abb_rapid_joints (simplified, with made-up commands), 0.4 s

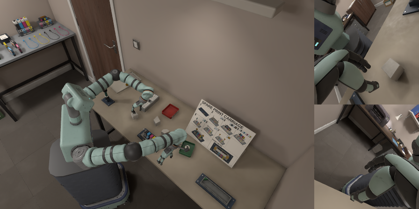R joints 120 50 -127 61 -98 140 -53, 522 -309 180, 0 1 -100, -96 -30 0, 63, tips 13 2 105, 18 77 106, 3 77 105. L joints 97 56 -89 88 -91 121 15, 446 186 111, 0 0 -100, 99 13 0, 35, tips 13 -15 105, 18 -63 106, 4 -62 105. Torso joints 224. Base. Camera 329 -839 1314, 18 65 -74, 96 -28 -1
T_ROB_R: MoveAbsJ [119.6,49.9,-127.4,61.4,-98.2,139.7,-53.3], v10, fine, tool0;
T_ROB_R: g_MoveTo 62.9;
T_ROB_R: Set_thumb [12.5,1.6,104.7];
T_ROB_R: Set_index [18.0,77.1,105.5];
T_ROB_R: Set_middle [3.3,77.2,105.2];
T_ROB_L: MoveAbsJ [97.3,56.1,-88.8,87.6,-90.8,121.1,14.6], v10, fine, tool0;
T_ROB_L: g_MoveTo 34.6;
T_ROB_L: Set_thumb [12.6,-15.4,104.7];
T_ROB_L: Set_index [17.6,-62.7,105.7];
T_ROB_L: Set_middle [3.6,-62.4,105.5];
Set_torso [223.7];
Set_base [0.0,0.0,0.0];

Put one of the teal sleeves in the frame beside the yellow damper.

T_ROB_R: MoveAbsJ [119.6,49.9,-127.4,61.3,-98.2,139.7,-53.3], v10, fine, tool0;
T_ROB_R: g_MoveTo 63.0;
T_ROB_R: Set_thumb [12.5,1.0,104.7];
T_ROB_R: Set_index [18.0,76.8,105.5];
T_ROB_R: Set_middle [3.2,77.0,105.2];
T_ROB_L: MoveAbsJ [101.2,68.4,-100.7,92.8,-100.9,127.2,-12.4], v300, fine, tool0;
T_ROB_L: g_MoveTo 6.5;
T_ROB_L: Set_thumb [14.1,-38.0,98.9];
T_ROB_L: Set_index [17.6,-46.5,101.8];
T_ROB_L: Set_middle [3.6,-53.6,103.0];
Set_base [0.0,0.1,0.0];
